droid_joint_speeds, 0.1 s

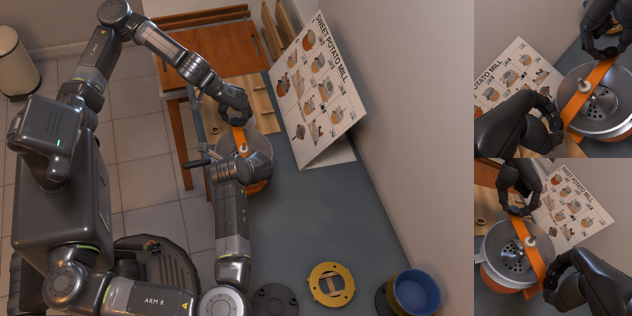R joints 104 26 -90 107 72 -65 51, 469 28 150, 2 2 -100, 80 60 3, 21, tips 14 28 124, 24 63 125, 6 64 125, -10 43 56, -22 42 51. L joints 114 65 -101 122 75 -62 44, 459 224 151, 4 -1 -100, -95 31 -4, 21, tips 17 -28 124, 24 -65 125, 6 -64 125, -10 -43 56, -22 -41 51. Torso joints 276. Base. Camera 306 -509 1182, 11 50 -86, 98 -20 1

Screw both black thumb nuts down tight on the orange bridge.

[0.12, -0.27, -0.07, 0.01, -0.26, -0.64, 1.11, 0.94, 0.000, 0.000, 0.000, 0.000, 0.000, 0.000, 0.000, 0.000, 0.000, 0.000, 0.000, 0.000, 0.000, 0.000, 0.000, -0.12, 0.10, 0.10, -0.25, 0.69, 0.32, -1.36, 0.94, 0.000, 0.000, 0.000, 0.000, 0.000, 0.000, 0.000, 0.000, 0.000, 0.000, 0.000, 0.000, 0.000, 0.000, 0.000, 0.000, 0.000, 0.000, 0.00]
